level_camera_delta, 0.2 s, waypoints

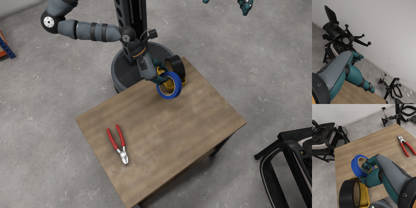R 39 763 542, 66 70 26, 1 33 -94, 14, tips 16 32 124, 24 62 125, 6 60 126, -10 43 56, -22 42 51. L 203 447 566, -29 35 -89, -95 3 31, 96, tips 15 12 123, 21 -106 124, 4 -106 125, -13 -107 122, -28 -104 102. Camera 900, 0 88 47, 100 0 0

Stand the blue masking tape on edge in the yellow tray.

R487494524513507491486t501513496i499494498m500493497r500500500l501498501 L500500500500500500500
